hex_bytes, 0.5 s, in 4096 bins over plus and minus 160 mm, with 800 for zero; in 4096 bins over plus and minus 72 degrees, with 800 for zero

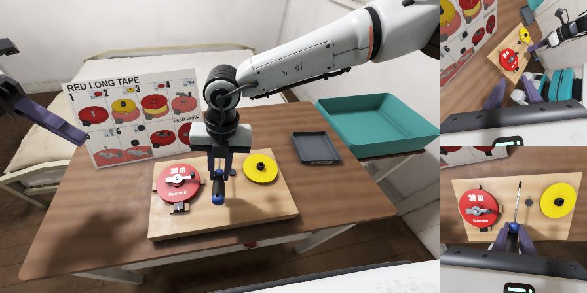R -3 429 259, -3 100 -6, 100 3 -4, 26. L -326 305 281, 69 71 -15, 61 -68 -39, 46. Base. Head -8 50. Camera 1347, 0 77 64, 100 0 0

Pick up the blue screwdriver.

83D7136AB88F761A09FFF800800800800800800A35800800800800800
